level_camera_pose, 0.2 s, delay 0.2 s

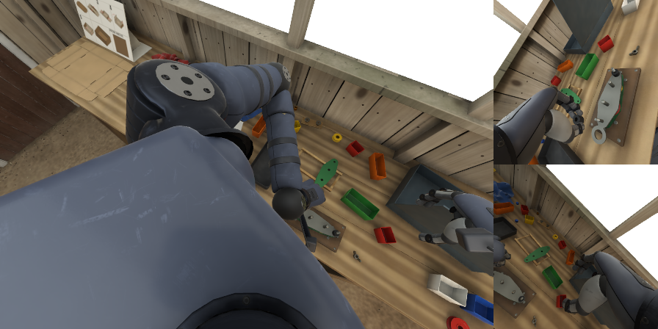R 382 405 53, -1 100 0, 39 0 92, 60, tips 15 9 124, 24 84 125, 6 85 126, -10 40 65, -22 38 59. L 188 606 135, -5 99 13, -94 0 -34, 12, tips 15 -32 124, 23 -58 125, 6 -61 125, -10 -43 56, -22 -42 51. Base. Head 62 66. Camera 1587, 0 91 41, 100 0 0
R595601263499600500539500592060t500500500i500500500m500500500r500500500l500500500 L547651284495599513406500466012t500500500i500500500m500500500r500500500l500500500 B500500500 E500500

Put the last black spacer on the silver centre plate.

R595601263499600500539500592061 L547655280496599513405500470000t500492498i499505498m501504499l501501500
